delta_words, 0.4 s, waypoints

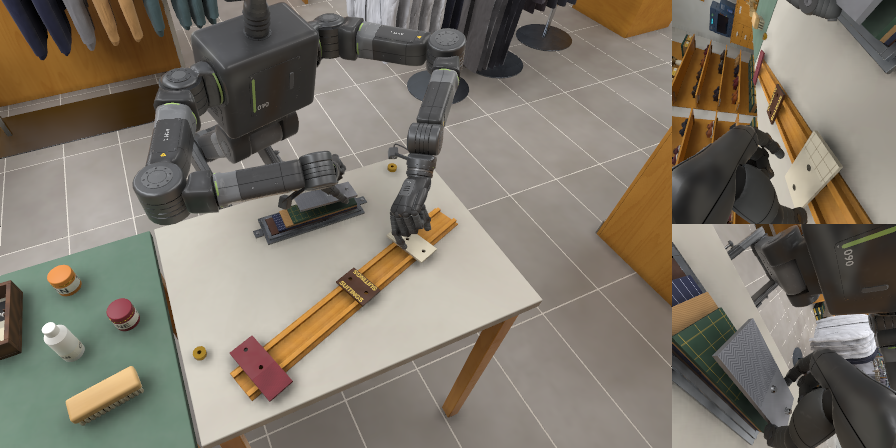R 5 809 793, 50 85 16, -39 6 92, 33, tips 15 14 124, 15 79 125, 6 45 63, -10 42 56, -22 42 51. L 183 824 663, 36 85 -39, 74 0 68, 45, tips 15 -6 125, 15 -87 125, 7 -44 74, -10 -40 66, -21 -39 59. Base. Camera 872, 0 76 65, 100 0 0

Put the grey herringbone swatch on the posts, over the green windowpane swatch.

R down 7 tipaway 0 close 15t502522496i502477495r500500500l500500500 L right 0 close 1t500500500i500500500m500500500l500500500 B500500500
